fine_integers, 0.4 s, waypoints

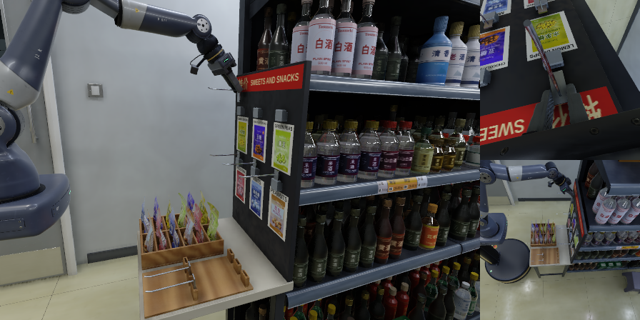R 706 115 1247, 64 5 -77, -8 100 0, 21. Camera 370 -758 1203, 37 90 -22, 93 -37 3
70625,11510,124728,-947,24493,383,2099

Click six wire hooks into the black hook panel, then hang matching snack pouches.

71298,11420,123625,-1056,24501,413,1200
